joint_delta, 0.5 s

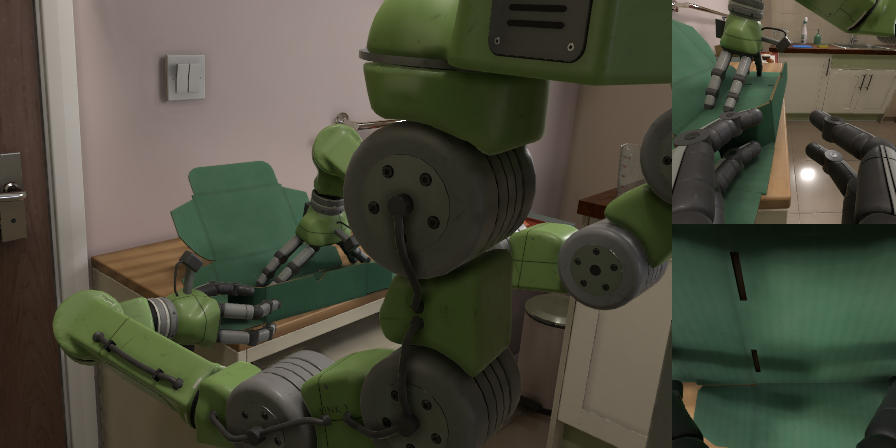R joints -11 29 37 48 43 -128 -37, 663 -92 868, 21 -1 -98, -6 100 -2, 126, tips 18 -101 127, 18 112 119, -18 102 129, -18 -102 129. L joints 19 -6 57 44 127 -128 49, 532 100 908, 14 -98 -17, -99 -14 0, 43, tips 18 31 147, 18 -28 146, -18 -31 147, -18 30 147. Torso joints 618. Base. Camera -285 562 1327, 77 -57 -29, -58 -81 5

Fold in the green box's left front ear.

R503492490505503521487500t501506504i500501493m500505496r500500500 L456517483503455567470457t500480494i500522493m500526491r500474491 B500500500
